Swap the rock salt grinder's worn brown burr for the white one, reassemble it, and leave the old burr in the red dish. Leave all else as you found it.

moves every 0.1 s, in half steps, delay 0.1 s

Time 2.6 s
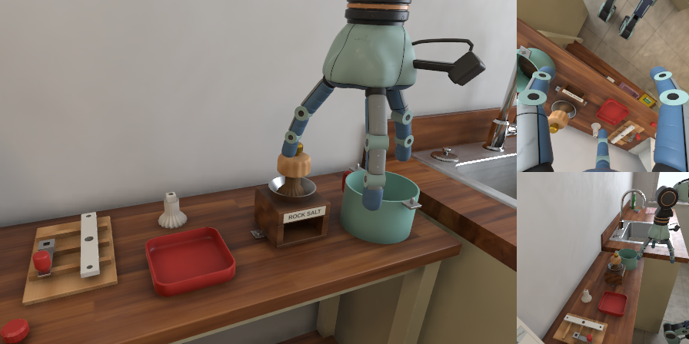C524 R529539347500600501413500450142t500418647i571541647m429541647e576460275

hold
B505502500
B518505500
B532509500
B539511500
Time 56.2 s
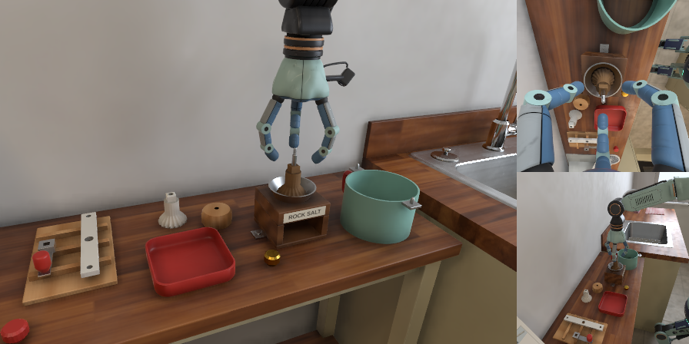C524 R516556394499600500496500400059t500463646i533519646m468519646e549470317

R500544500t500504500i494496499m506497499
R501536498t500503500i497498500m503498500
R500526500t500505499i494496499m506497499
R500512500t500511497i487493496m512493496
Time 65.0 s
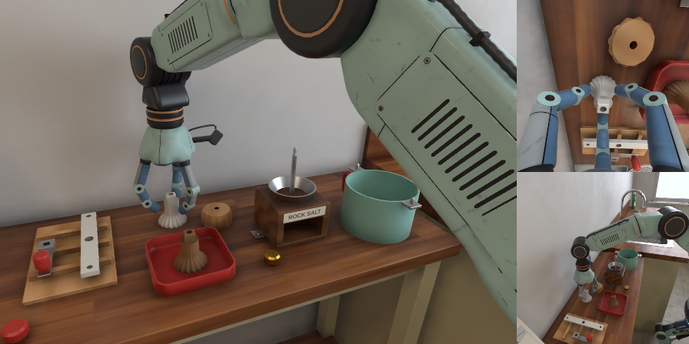C524 R462583397499600500496500400041t500471647i524514647m475514647e519497335

hold
Rt500506500i496498500m504498500
hold
Rt500506500i496498500m504498500
Rt500506500i496498500m504498500
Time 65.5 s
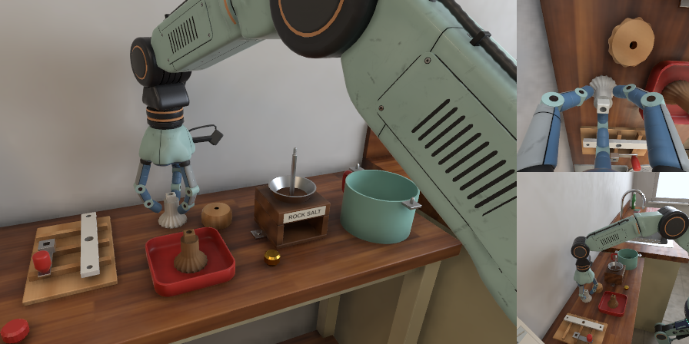C524 R462583397499600500496500400031t500478647i521512647m479512647e519497335

Rt500506500i496498500m504498500
Rt500506500i496497500m504498500
Rt500506500i496497500m504497500
Rt500504498i496498498m504497498
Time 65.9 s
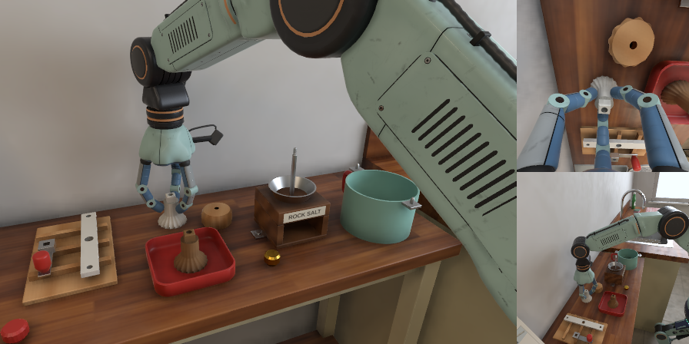C524 R462583397499600500496500400023t500483648i518511647m482511647e519497335

Rt500510494i488493493m512493493
Rt500515491i480488488m520489488
R500498500t500517491i479487487m522488487
R500486500t500516492
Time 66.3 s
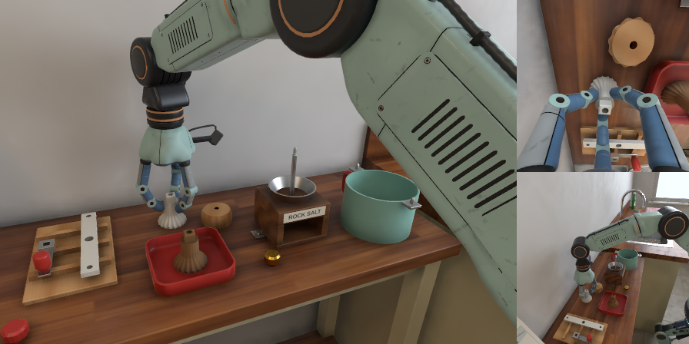C524 R462583397499600500496500400020t500485646i517510646m483509646e519497335

R503468499t500515492m521489488
R513444498i478488487
R526424499
R548416498
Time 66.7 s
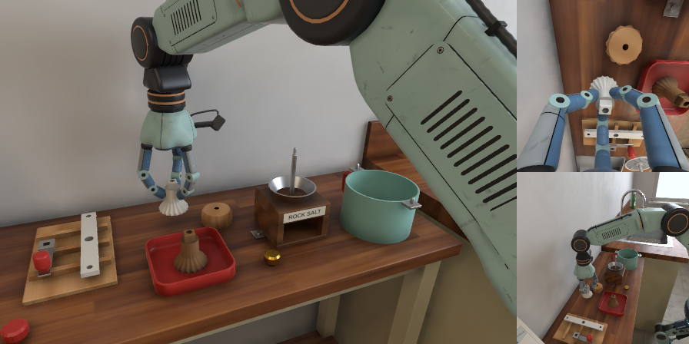C524 R465571396499600500496500400020t500485646i517510646m483509646e523492333

R565416497
R576418497
R581426497
R584430497
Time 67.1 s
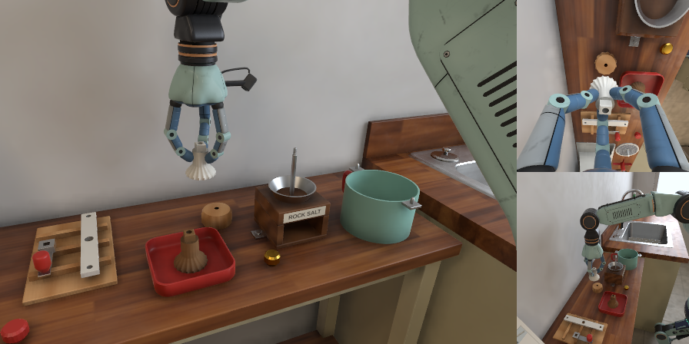C524 R481554396499600500496500400020t500485646i517510646m483509646e534481327

R589434495
R594440496
R595446497m521491488
R592456495
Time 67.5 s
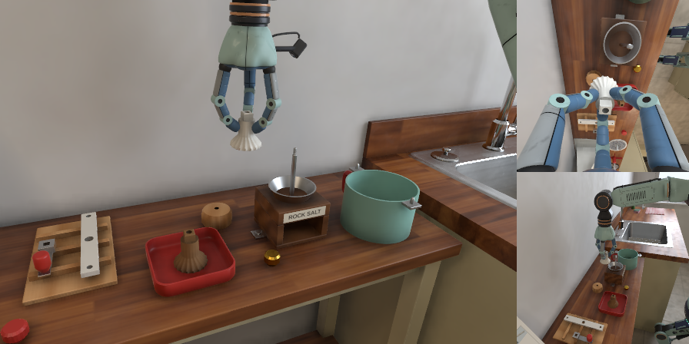C524 R501540395499600500496500400020t500485646i517510646m483509646e545472319

R587470494
R566494495
R540516499
R516526500
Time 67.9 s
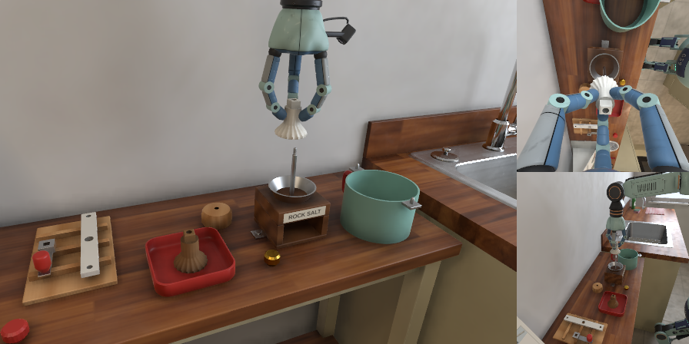C524 R516539394499600500496500400020t500485646i517510646m483510646e551469314

R504524500
R500514500
hold
hold
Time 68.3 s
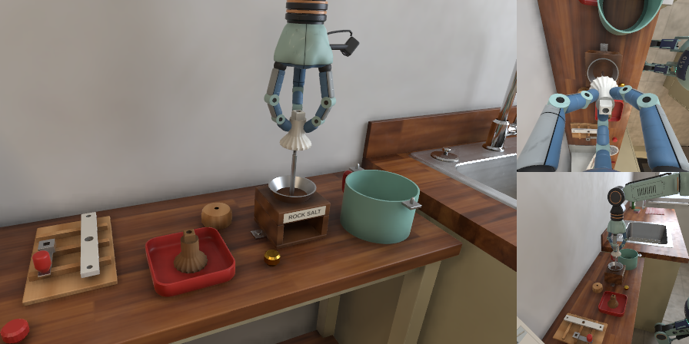C524 R517542394499600500496500400020t500485646i517510646m483510646e551469314

hold
R499502502
R501506503t500514493i477489486
R501508503
R499510502
R500512500
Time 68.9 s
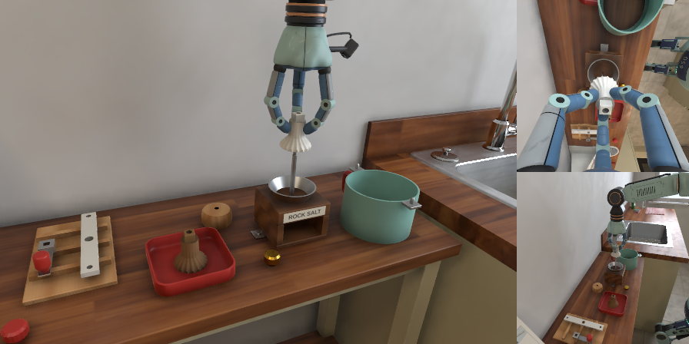C524 R517543394499600500496500400020t500485646i517510646m483510646e550469315

R500512500
R500510500
R500510500
R500512500
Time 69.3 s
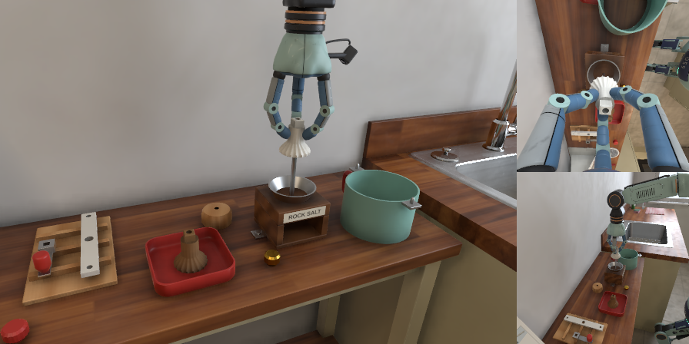C524 R517546394499600500496500400020t500485646i517510646m483510646e550469315

R500510500
R500506500
Ri478489487m522491488
hold
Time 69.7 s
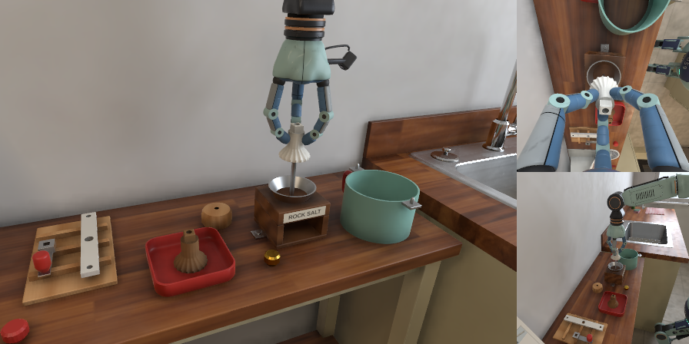C524 R517547394499600500496500400020t500485646i517510646m483510646e550469315

hold
R500512500
R500526500
R500538500
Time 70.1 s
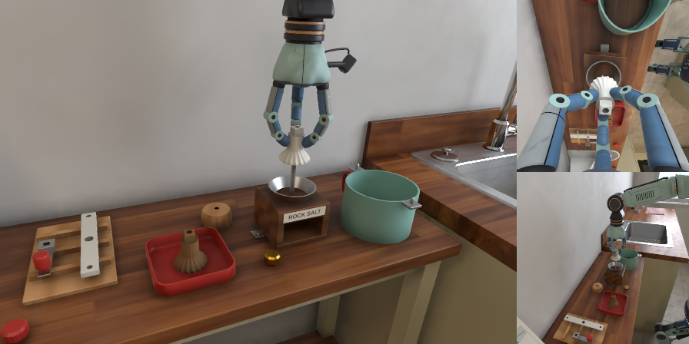C524 R517551394499600500496500400020t500485646i517510646m483510646e550470316

R500544500
R500544500
R500542500
R500538500
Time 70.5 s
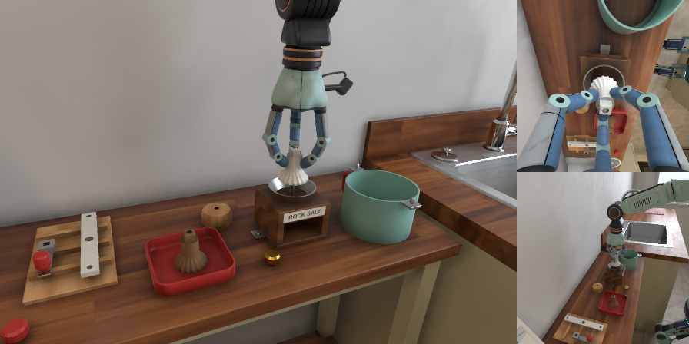C524 R517561394499600500496500400020t500485646i517510646m483510646e549471318

R500530500
R500522500
R500514500
R500508500
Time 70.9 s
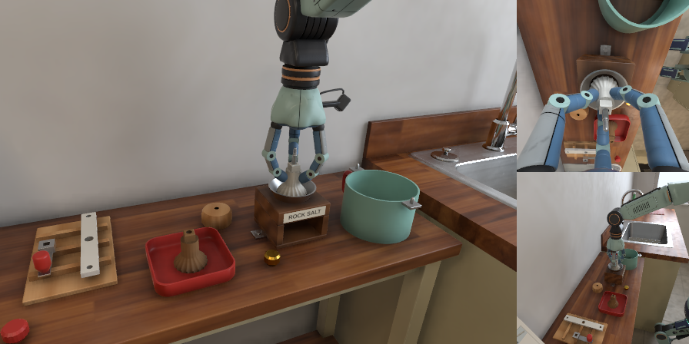C524 R516565395499600500496500400020t500485646i517510646m483510646e548472320

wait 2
Rt500507497i488494494m512496495
R500500500t500501500i499500500m501500500
Rt500498500i502501500m498501500
R500498500t500496500i503502500m497502500
R500486500t500487500i509505500m491505500
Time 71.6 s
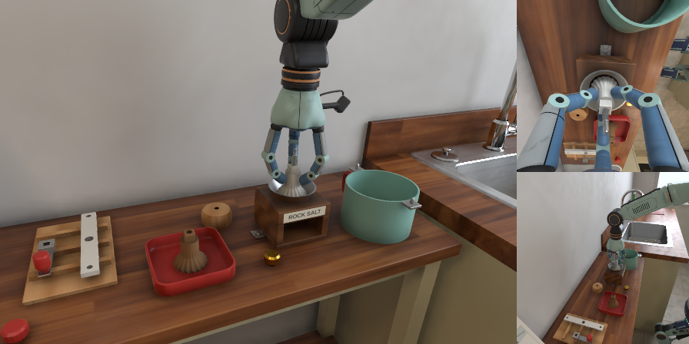C524 R517565394499600500496500400025t500482646i519511646m481511646e548472320

R500468500t500475500i520511500m480511500
R500442500t500480500i515509500m484509500
R497422501i509505500m490505500
R492422502t500497500
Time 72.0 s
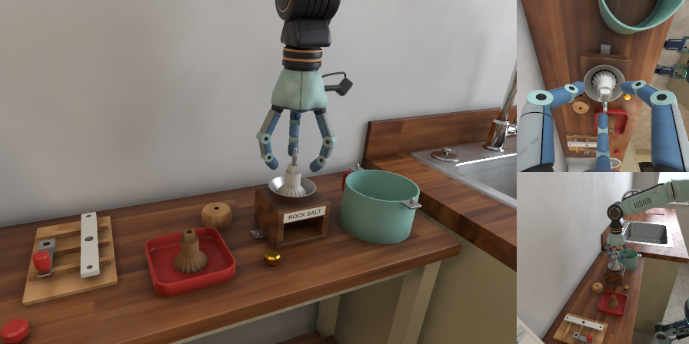C524 R516551394499600500496500400066t500459646i536521647m464521646e549470317

R482430503
R461458502
R440490506
R423524508
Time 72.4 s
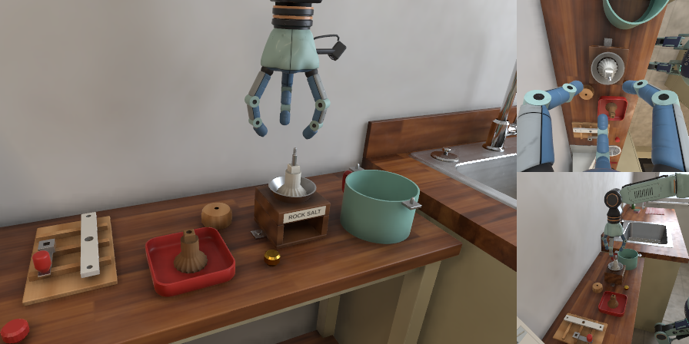C524 R508544395499600500496500400066t500459646i536521647m464520646e547471318

R416550508
R419566507
R426576507
R439584505
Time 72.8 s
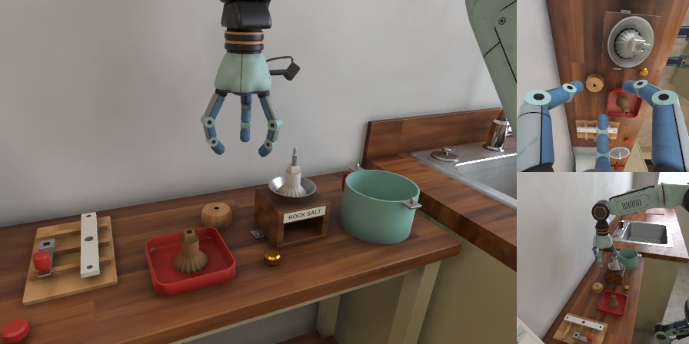C524 R489560397500600500496500400066t500459646i536521647m464520646e538479326

R451586503
R468580502
R483568501
R495544501
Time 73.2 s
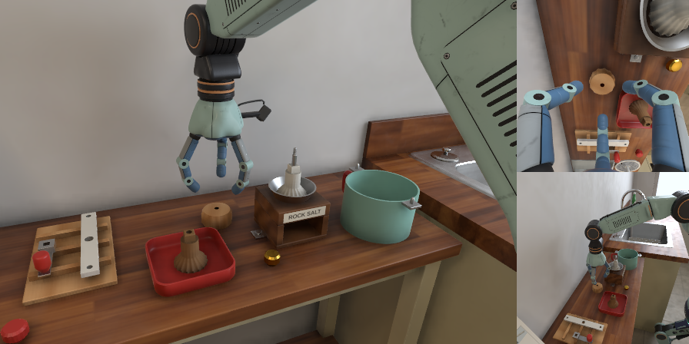C524 R483576397500600500496499400066t500459646i536521647m464520646e532485331

R500524500
R501510498
hold
hold
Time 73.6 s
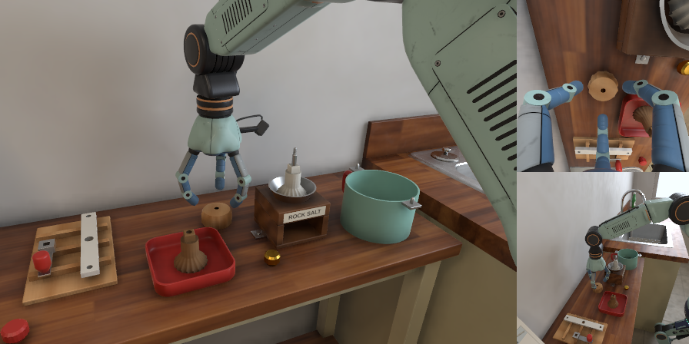C524 R483578397499600500496500400066t500459646i536521647m464520646e531486332

hold
hold
R500510500
R500524500
R500536500
